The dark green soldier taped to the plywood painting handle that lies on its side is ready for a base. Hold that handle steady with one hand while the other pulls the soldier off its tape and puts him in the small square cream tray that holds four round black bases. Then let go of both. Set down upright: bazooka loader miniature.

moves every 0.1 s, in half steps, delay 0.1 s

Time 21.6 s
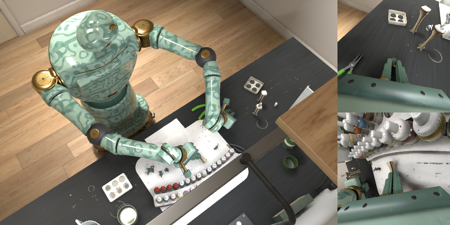C563 R529797349563575522441564450002e426756359 L571800404554565553571499429013e537745445

hold
L498498500
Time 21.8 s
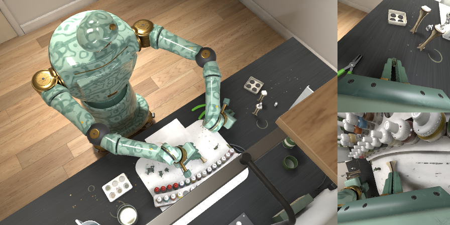C563 R529797349563575522441564450002e426756359 L571800404554565553571499429012e537745445

L500496502
L500490502
L500482502
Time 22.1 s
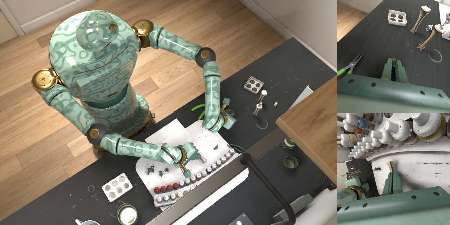C563 R529797349563575522441564450002e426756359 L571800404554565553571500429012e537744445

L498478500
L498480500
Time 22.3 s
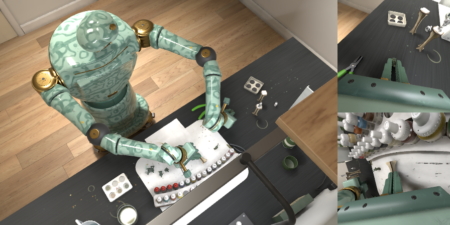C563 R529797349563575522441564450002e426756359 L571798404554565553571499429012e537743445

L500484500
L500490502
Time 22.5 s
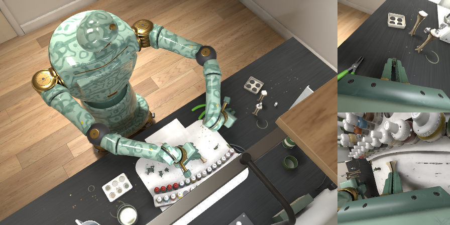C563 R529797349563575522441564450002e425756359 L571796404554565553571499429012e537742445

hold
hold
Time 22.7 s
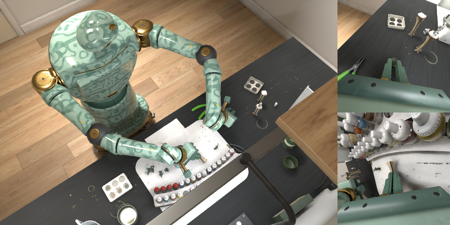C563 R529797349563575522441564450002e426756359 L571795404554565553571499429012e537741445

hold
L505486508486496493500
L515474517469492488500
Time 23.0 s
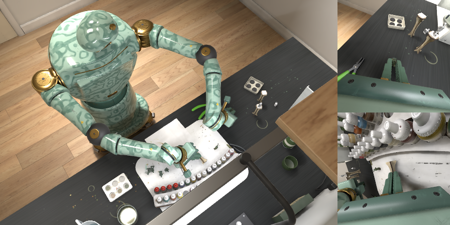C563 R529797349563575522441564450002e426756359 L571795404554565553571499429012e537741445

L526468530453488485500
L532466538445486482500
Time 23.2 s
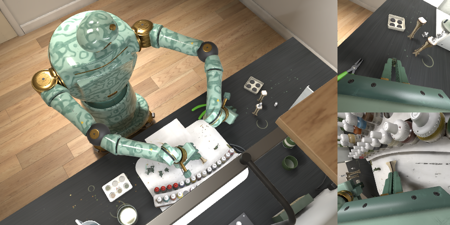C563 R529797349563575522441564450002e426756359 L573793406555568547572489432012e540739451

L535468542441482484500
L539474547437480486500
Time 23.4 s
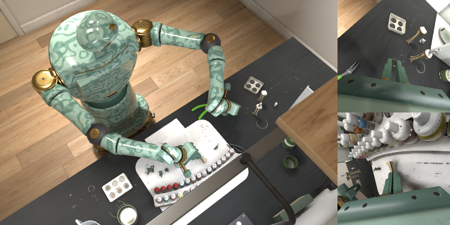C563 R529797349563575522441564450002e426756359 L576789410558573536574471440012e543738462

R500498502 L541482549439480490500
L541488549438480496500
